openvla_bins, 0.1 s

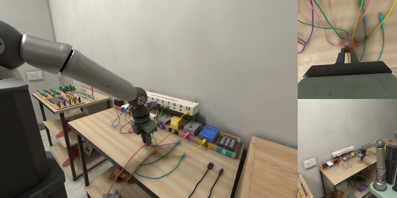R -8 189 598, 16 87 46, 69 23 -68, 16. Base. Camera 423, 2 -95 -31

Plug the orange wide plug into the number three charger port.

128 128 128 128 128 128 0 128 128 128
